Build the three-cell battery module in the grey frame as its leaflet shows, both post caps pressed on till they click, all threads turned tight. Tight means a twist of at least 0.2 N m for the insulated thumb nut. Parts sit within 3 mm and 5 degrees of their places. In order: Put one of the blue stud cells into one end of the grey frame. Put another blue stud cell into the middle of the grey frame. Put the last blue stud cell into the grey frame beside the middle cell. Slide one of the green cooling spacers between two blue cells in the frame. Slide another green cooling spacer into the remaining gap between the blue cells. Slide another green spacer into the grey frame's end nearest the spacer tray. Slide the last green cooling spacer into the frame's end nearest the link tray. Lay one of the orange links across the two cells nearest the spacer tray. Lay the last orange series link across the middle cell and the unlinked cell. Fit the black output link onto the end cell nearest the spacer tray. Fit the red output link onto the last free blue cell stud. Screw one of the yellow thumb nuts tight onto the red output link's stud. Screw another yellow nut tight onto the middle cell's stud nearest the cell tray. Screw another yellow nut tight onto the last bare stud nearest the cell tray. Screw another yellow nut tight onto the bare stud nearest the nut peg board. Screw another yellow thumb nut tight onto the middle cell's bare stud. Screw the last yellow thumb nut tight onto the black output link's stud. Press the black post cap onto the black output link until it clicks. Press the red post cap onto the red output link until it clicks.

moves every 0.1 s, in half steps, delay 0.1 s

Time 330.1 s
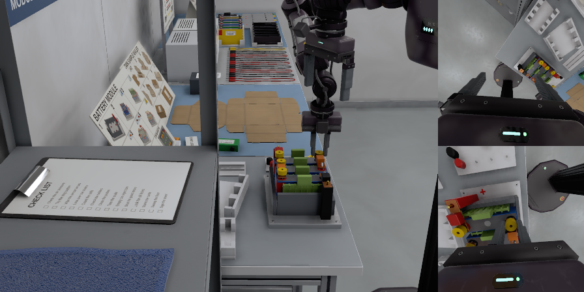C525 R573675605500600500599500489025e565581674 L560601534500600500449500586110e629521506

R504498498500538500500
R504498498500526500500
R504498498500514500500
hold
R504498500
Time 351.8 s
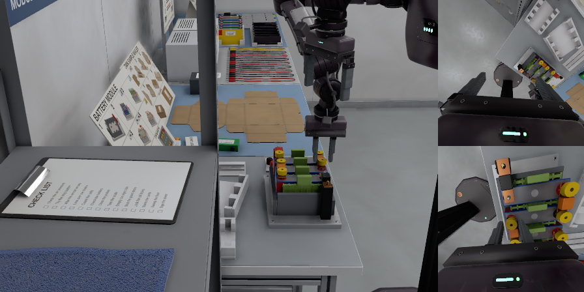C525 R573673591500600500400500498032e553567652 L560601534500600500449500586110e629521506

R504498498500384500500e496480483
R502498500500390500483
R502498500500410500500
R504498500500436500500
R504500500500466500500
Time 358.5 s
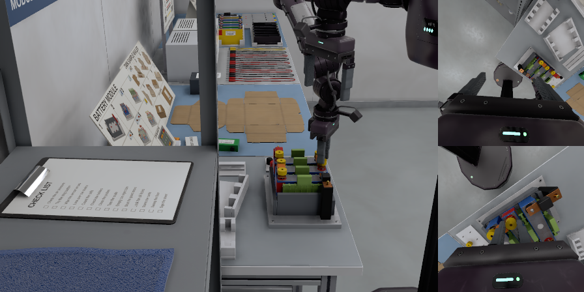C525 R573673591500600500441500419025e553562649 L560601534500600500449500586110e629521506

R502500500500616500500
R504500500500616500500
R504500500502614500500
R504500500502614500500
R504500500500616500500e503516506
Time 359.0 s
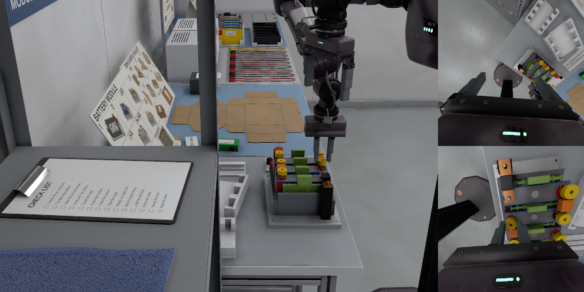C525 R573673591500600500401500516025e554568652 L560601534500600500449500586110e629521506

R504500500500616500500
R506500501500614500500
R506500501500614500500
R506500499500616500500e502512502
R506500499500616500500
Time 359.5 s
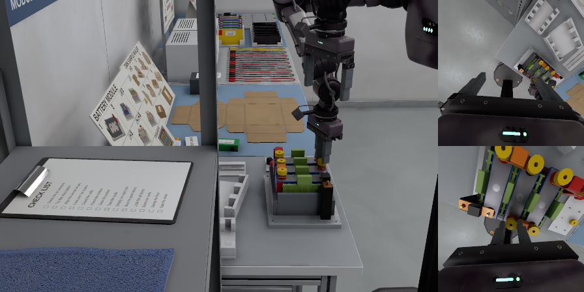C525 R572673591500600500482500598025e555573656 L560601534500600500449500586110e629521506

R506500499500614500500
R506500499500614498500
R506500499500616498500
R506500497500616500500e502510502
R506500497500614500500
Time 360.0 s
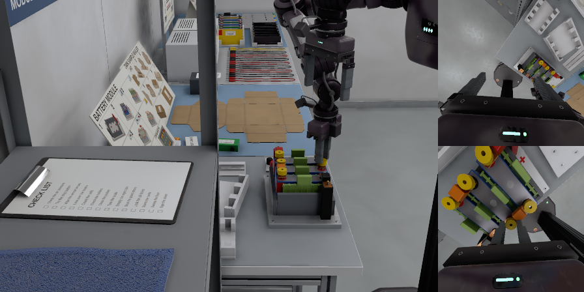C525 R573673592500600500573500568025e557577658 L560601534500600500449500586110e629521506

R506500497500614500500
R504500496498616500500
R504500496498616500500
R504500496500612500510e502508500
R504500496500590500507
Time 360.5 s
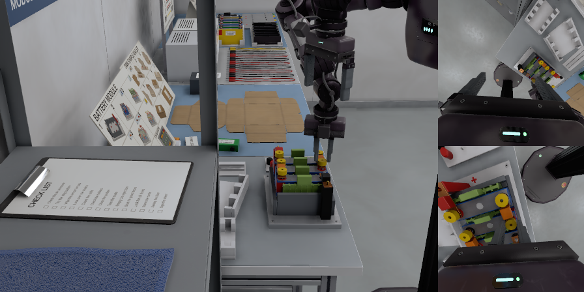C525 R573673592500600500589500455025e558581659 L560601534500600500449500586110e629521506

R504500496500556500500
R504498496498486500500
R502498496498418500500
R502496498500390500500
R502498500500384500500e491482489
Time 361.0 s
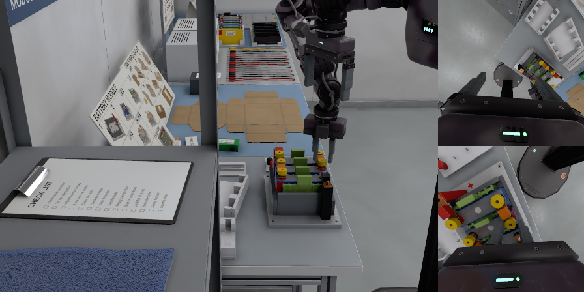C525 R573673591501600500598499483032e558580659 L560601534500600500449500586110e629521506

R502498500500384500500
R502498500500384502500
R504498498500386502500
R504498498500386500500
R504498498500384500500e493484491
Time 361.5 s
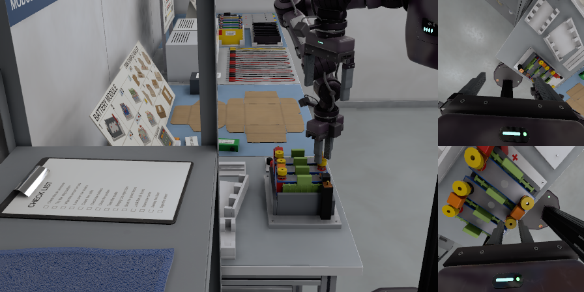C525 R573673591500600500568500574032e557577657 L560601534500600500449500586110e629521506

R502498500500384500500
R502498500500386500500
R502498500500386500500e493480489
R502498500500386500500
R502498498500384500500
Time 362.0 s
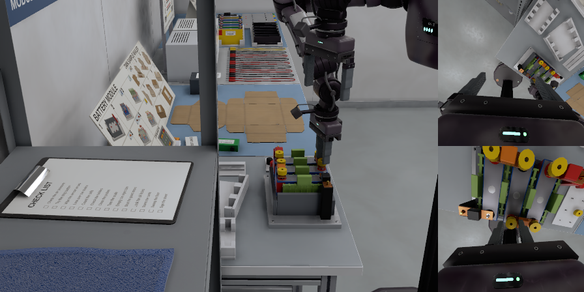C525 R573673591500600500464500593032e555573655 L560601534500600500449500586110e629521506

R504500498500384500500
R504498500500386500500
R504498500500386500500e493478489
R502498500498386500500
R502498500500384500500
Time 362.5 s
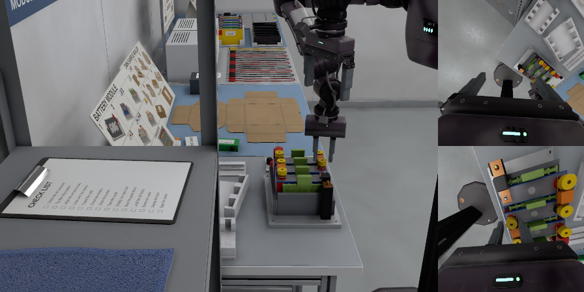C525 R573673591500600500400500498032e554567652 L560601534500600500449500586110e629521506

R502498500500384500500
R502500498500384500500
R502500498500390500483e496480482
R504500500500410500500
R504500498500436500500
